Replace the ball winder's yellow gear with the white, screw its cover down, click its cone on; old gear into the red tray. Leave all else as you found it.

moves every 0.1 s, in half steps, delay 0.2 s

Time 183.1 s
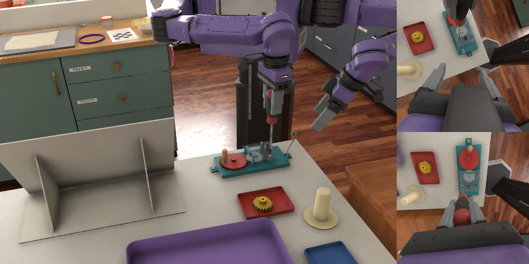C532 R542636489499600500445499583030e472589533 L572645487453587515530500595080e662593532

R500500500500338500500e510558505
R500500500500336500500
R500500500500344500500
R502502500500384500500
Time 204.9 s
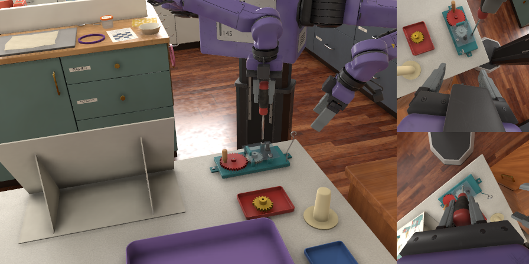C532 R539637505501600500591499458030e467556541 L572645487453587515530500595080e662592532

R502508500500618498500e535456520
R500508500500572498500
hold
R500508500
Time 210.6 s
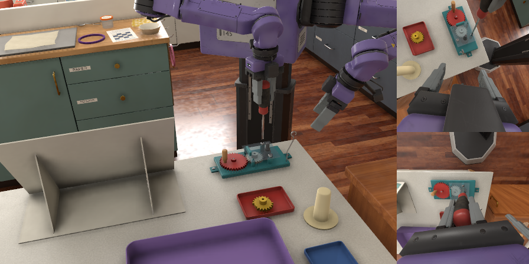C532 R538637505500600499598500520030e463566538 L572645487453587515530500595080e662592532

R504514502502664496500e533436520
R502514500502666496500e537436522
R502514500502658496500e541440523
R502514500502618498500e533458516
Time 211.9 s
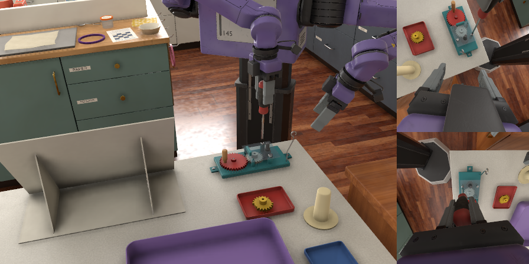C532 R539637505501600499539498408030e472549544 L572645487453587515530500595080e662592532

R498494500500454500500e485520491
R498496502500406500500
R498500502500368500500e462560475
R498502500500348500500
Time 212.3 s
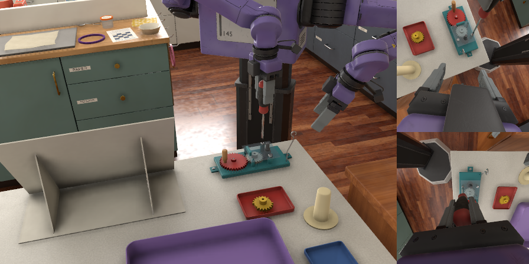C532 R539636505501600500548499412030e470551543 L572645487453587515530500595080e662593532

R498502498500342500500e464574474
R498500498500338500500
R498500500500338500500e473576478
R498500500500338500500
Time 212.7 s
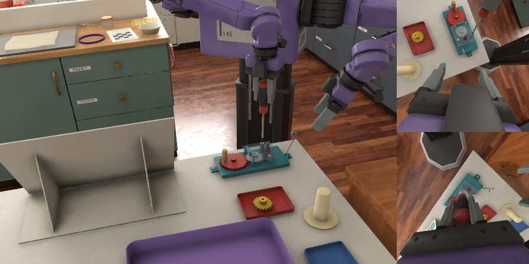C532 R539636505501600501596499472030e464562539 L572645487453587515530500595080e662592532

R498500500500338500500e481576485
R498500498500338500500
R500500498500338500500e493576487
R500500498500338500500
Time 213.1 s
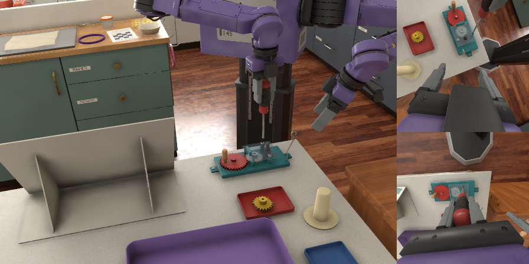C532 R539636505501600501584499554030e461573537 L572645487453587515530500595080e662592532

R500500500500338500500e499572492
R500500500500338500500e500572494
R500500500500338500500
R500500498500338500500e506570498
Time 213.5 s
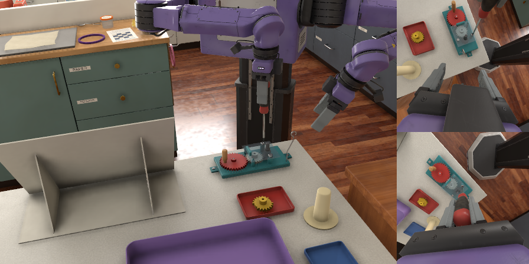C532 R539636505500600501515499599030e461583535 L572645487453587515530500595080e662592532

R502502498500338500500
R502500500500338500500e516574501
R502500500498338500500
R502500500498336500500e516572507
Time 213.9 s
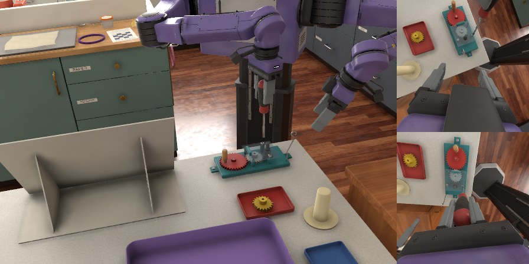C532 R539636504499600501435499576030e462593535 L572645487453587515530500595080e662593532

R502500500498338500500
R502500500500344500500
R502502502500386500500
R500504502500432500500e504516502
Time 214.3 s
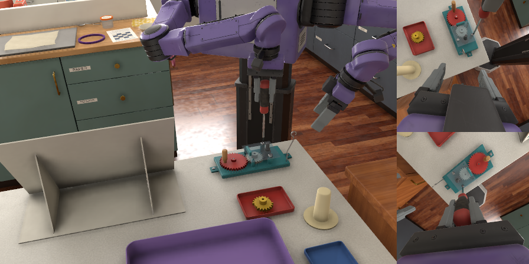C532 R539636504499600499400499500030e465603536 L572645487453587515530500595080e662592532

R500510502
R500516500
R500514500
hold
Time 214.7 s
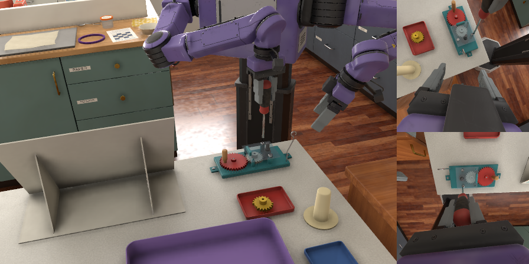C532 R539637505499600499408499462030e465606537 L572645487453587515530500595080e662593532

hold
hold
R498504498
R498498500
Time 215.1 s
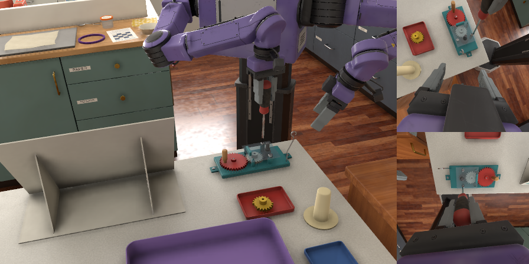C532 R539637505499600499408499461030e465605536 L572645487453587515530500595080e662593532

R498496500
R498496500500500500500
R500504500
R500512500
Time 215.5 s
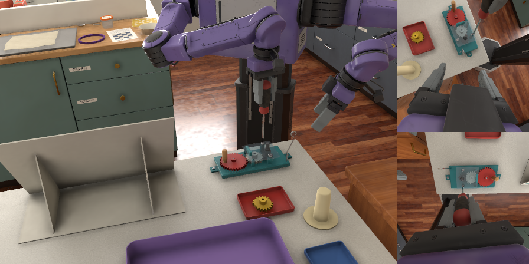C532 R539637505500600499408499461030e465605536 L572645487453587515530499595080e662593532

R500516500
hold
hold
hold
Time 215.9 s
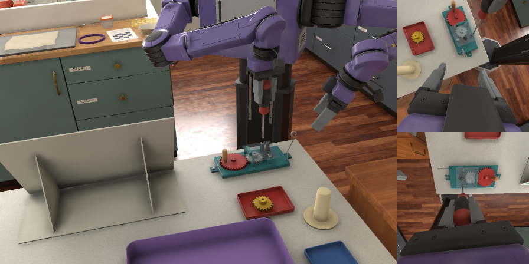C532 R539637505499600498408499461030e465605536 L572645487453587515530500595080e662593532

R500504500
R500492502
R500482502
R500474502e500482496
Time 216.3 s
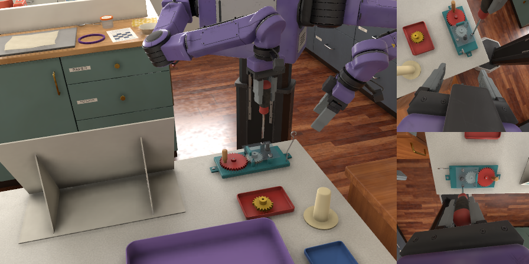C532 R539637505499600499408499461030e465605536 L572645487453587515530500595080e662593532

R498474500
R498484500
hold
hold
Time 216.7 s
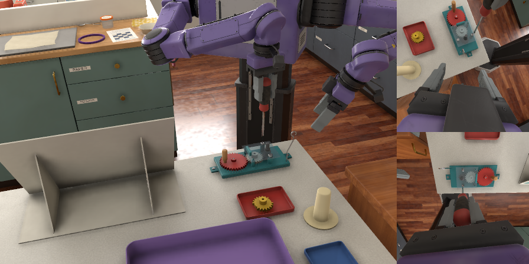C532 R539634505500600499408499461030e465603536 L572645487453587515530500595080e662593532

hold
hold
hold
hold
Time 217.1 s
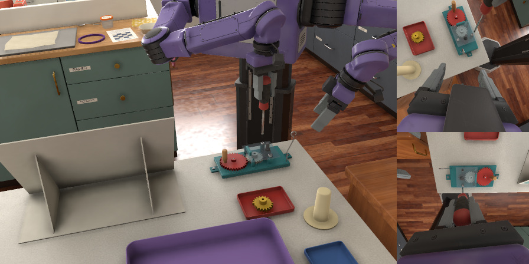C532 R539633504499600499408499461030e465603536 L572645487453587515530500595080e662593532

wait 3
R502506500498500502500
R504514498
R504520498496500502500
R502522498
R500522500
R498520500
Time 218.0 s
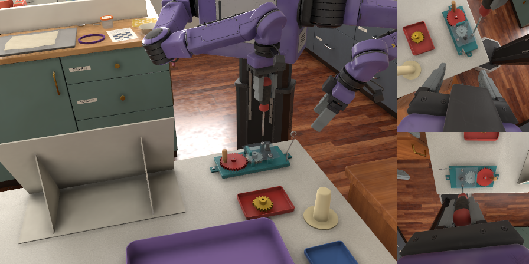C532 R539635504499600498408498461030e465604536 L572645487453587515530500595080e662592532

hold
hold
R500506500
hold
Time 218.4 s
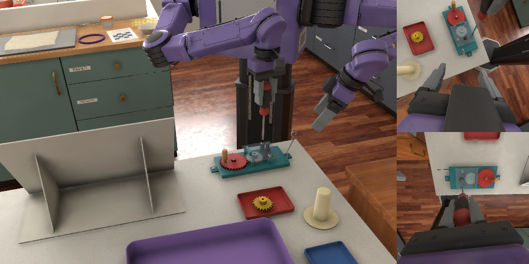C532 R539638504499600497408498461030e465606537 L572645487453587515530500595080e662592532

hold
R498506500500530500500e502496498
R498506498500562500500
R498506498500590500500
R498506498500602500500e492460493
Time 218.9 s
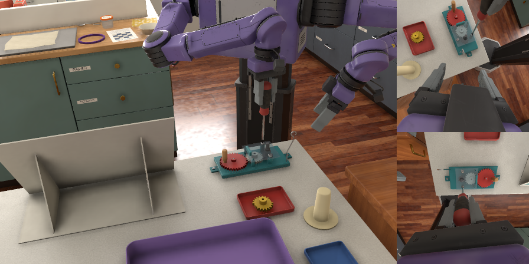C532 R539638504498600497406497466030e465605536 L572645487453587515530500595080e662592532

R498506498500604500500
R498506500502606500500
R496506500502606500500e494458496
R496506500502606500500
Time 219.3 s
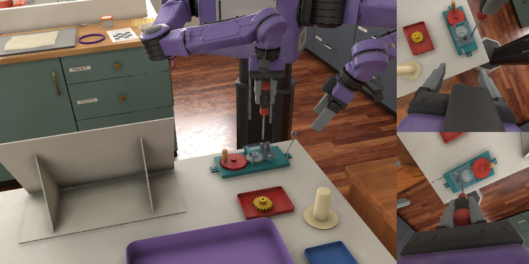C532 R539638504497600498401498517030e464598535 L572645487453587515530500595080e662592532

R496506500502606500500e496464498
R496506502502606500500
R498506502502606502500
R498506502502606502500e498456500
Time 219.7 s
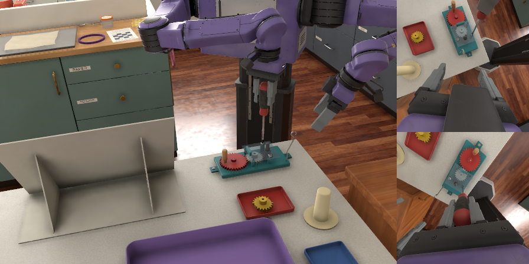C532 R539638504498600500425498566030e463592535 L572645487453587515530500595080e662592532

R498506502502608502500
R498506504502608500500e498460502
R498506504502608500500
R498506504502606500500e498462504
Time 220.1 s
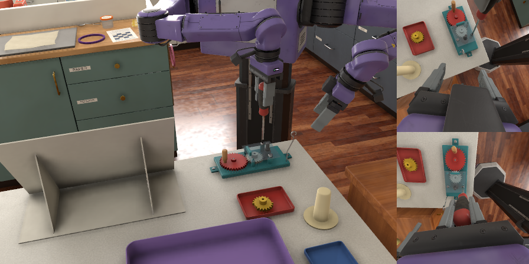C532 R539638504498600501471499596030e462584535 L572645487453587515530500595080e662592532

R500506504502606500500
R500506504504606500500e502464504
R500506504504606500500
R500506504502606500500e502464506
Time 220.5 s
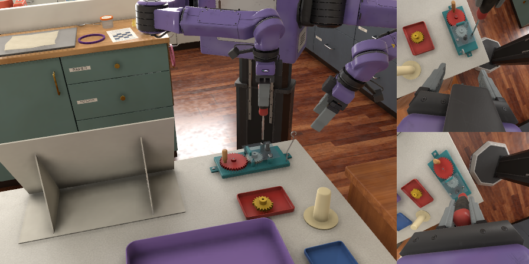C532 R538638504499600502526499597030e462578536 L572645487453587515530500595080e662592532

R500506504502606498500
R502506504502606498500e504466506
R502506504502606498500
R504506504502606498500
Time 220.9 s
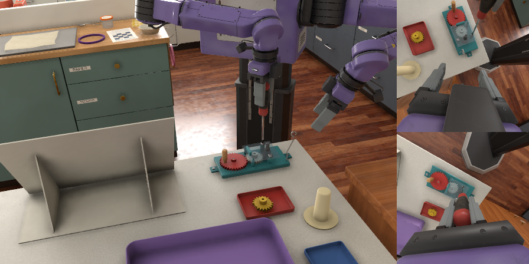C532 R538638505500600502573499569030e462571537 L572645487453587515530500595080e662592532

R504506504502606498500e509462509
R504506504502606498500
R504506502502606498500
R504506502502606498500e515458513
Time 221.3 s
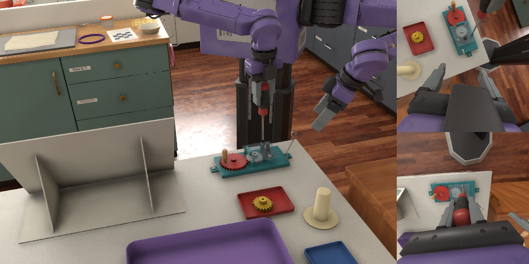C532 R538638505501600501598498520030e463565539 L572645487453587515530500595080e662592532

R504506502500608498500
R504506502500608498500e519460513
R504506502500606498500
R504506500500606498500
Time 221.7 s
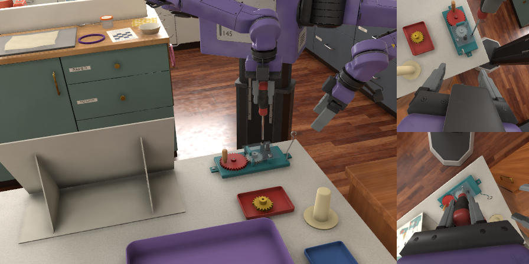C532 R538638505502600500594498466030e466557541 L572645487453587515530500595080e662593532

R504506500500606498500e529458516
R504506498500602498500
R502506498500576498500
hold
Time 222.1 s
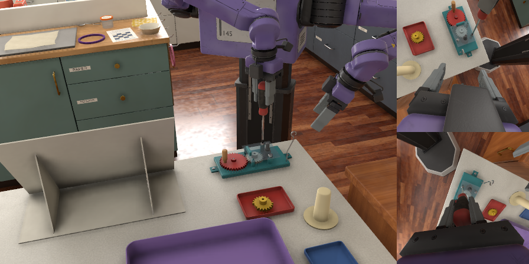C532 R539638505502600499562498421030e470551544 L572645487453587515530500595080e662592532

hold
R502506500
hold
hold
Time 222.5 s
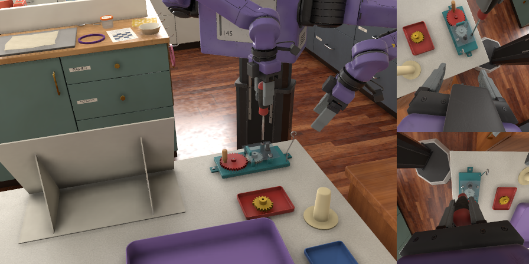C532 R539638505502600499540498408030e472548545 L572645487453587515530500595080e662592532

R502498500
R502490500
hold
R500490500500494498500
R500494502500454498500e479522491
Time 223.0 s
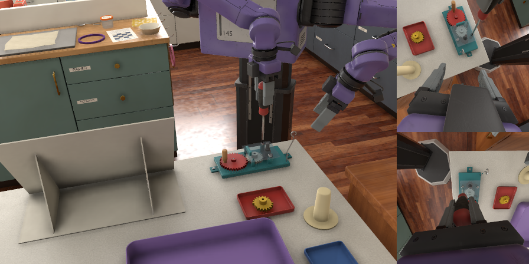C532 R539638505502600499539498408030e472548545 L572645487453587515530500595080e662592532

R498496502500406500500e467544480
R498500502500366500500e458564473
R496500500500348500500e460572471
R496500500500342500500
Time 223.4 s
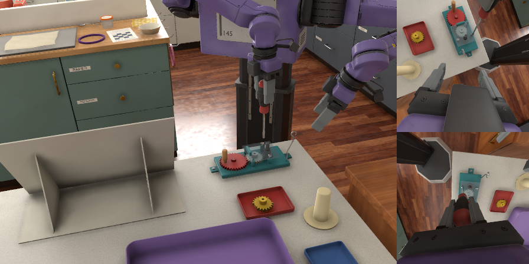C532 R539636505503600499562497421030e468552543 L573645487453587515530500595080e662592532

R496500500500340500500e474574474
R496500498500338500500e478576476
R498500498500338500500
R498500498500338500500e489574481
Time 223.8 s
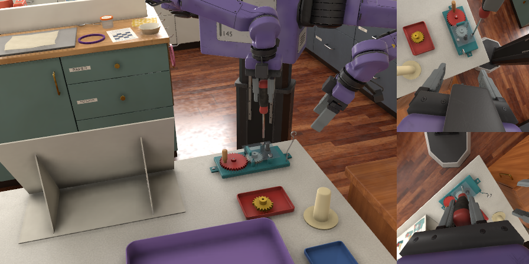C532 R539636505503600502600497493030e463563539 L572645487453587515530500595080e662592532

R498500498500338500500
R498500498500338500500e497572486
R498500498500338500500
R500500498500338500500e501572490
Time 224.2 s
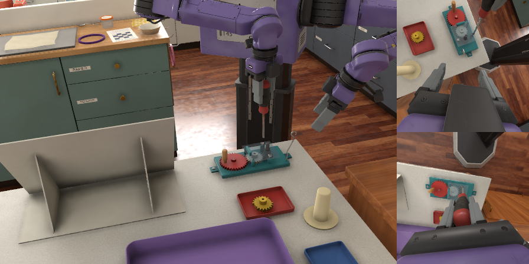C532 R538636505501600503571497570030e462574537 L572645487453587515530500595080e662592532

R500500498500338500500
R502500498500336500500e504568494
R502502498498336500500e508570497
R502502498500338500500
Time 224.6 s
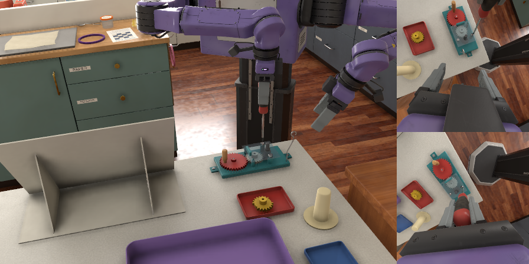C532 R538636504498600503493497600030e462584535 L572645487453587515530500595080e662592532

R502500498500338500500e512572501
R502500500500338500500
R504500500500338500500e514578507
R504500500498338500500
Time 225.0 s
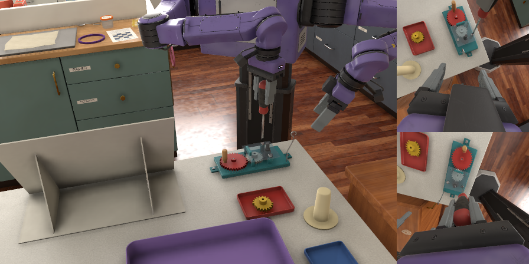C532 R539636504497600501420497560030e463595535 L572645487453587515530500595080e662592532

R504500500500346500500e509556509
R502500500500386500500
R500502502500432500500
R500510502
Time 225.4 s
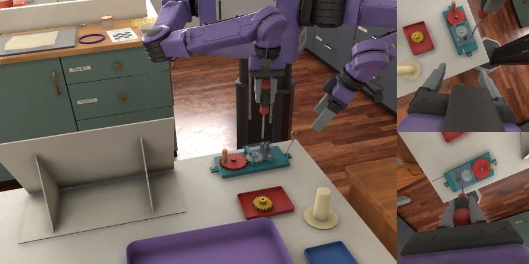C532 R539637504498600498402498481030e465604536 L572645487453587515530500595080e662592532

R500516502
hold
R500510500
hold
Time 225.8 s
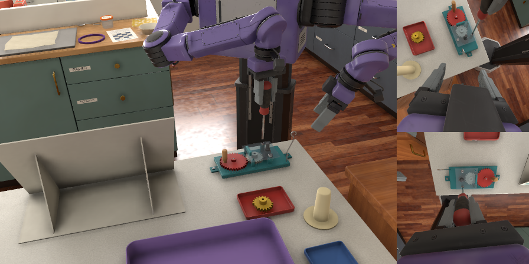C532 R539638504499600497408498461030e465606537 L572645487453587515530500595080e662592532

hold
hold
R498508500500532500500
R498508500500562500500
R498508500500590500500e488466495
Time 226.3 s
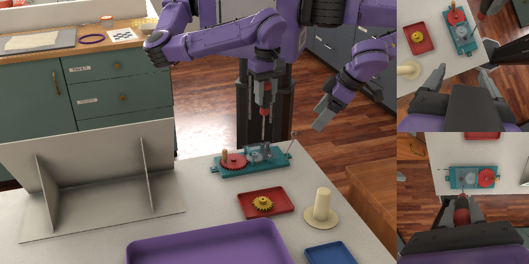C532 R539638504498600497408497461030e465605536 L572645487453587515530500595080e662592532

R498508500500600500500e492460493
R498508500502606500500e494458494
R498508500502606500500e492458495
R496508500502608500500e494456496
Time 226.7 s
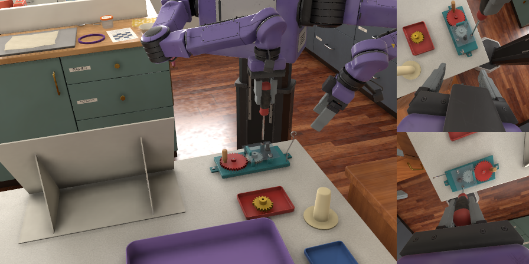C532 R539638504498600497400498503030e464599536 L572645487453587515530500595080e662592532

R496508502502608500500e492456497
R496508502502608500500e494454498
R496508502502608500500e496454498
R498508502504606502500e500458498
